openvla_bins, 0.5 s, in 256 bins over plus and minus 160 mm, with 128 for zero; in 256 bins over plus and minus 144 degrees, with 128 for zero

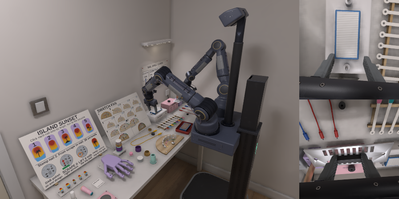R 284 -20 1716, -25 79 56, -61 32 -73, 49. L 28 94 1633, 21 79 57, 76 23 -60, 60. Base. Camera 1595, -3 -93 -37

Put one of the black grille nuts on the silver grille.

29 155 103 128 128 128 90 125 153 40 129 160 153 101 128 128 128
